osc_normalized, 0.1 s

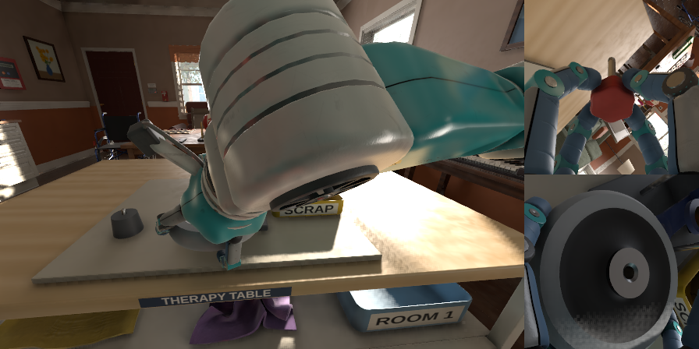R 406 23 87, 70 27 -66, 35 -94 -2, 120, tips 0 -62 126, 82 0 117, 0 71 122, -50 0 123. L 468 403 259, 71 19 -68, -11 98 17, 27, tips 0 20 123, 20 0 123, 0 -21 122, -21 0 122. Camera 169 -12 233, 93 -12 -35, -13 -99 0

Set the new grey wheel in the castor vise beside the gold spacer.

[0.000, -0.005, -0.001, 0.000, 0.000, 0.000, -0.67, 0.000, 0.000, 0.000, 0.000, 0.000, 0.000, 0.000, 0.000, 0.000, 0.000, 0.000, 0.000, 0.000, 0.000, 0.000, 0.000, 0.000, 0.000, 0.81, 0.000, 0.000, 0.000, 0.000, 0.000, 0.000, 0.000, 0.000, 0.000, 0.000, 0.000, 0.000]
